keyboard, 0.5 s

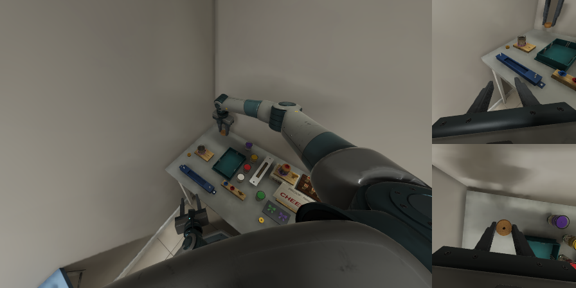R 53 729 664, 8 99 10, 79 0 -61, 45. L -130 737 218, -23 58 78, 96 0 29, 60. Base. Camera 815, 0 79 61, 100 0 0

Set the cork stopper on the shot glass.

R> a93 r17 s71 x10
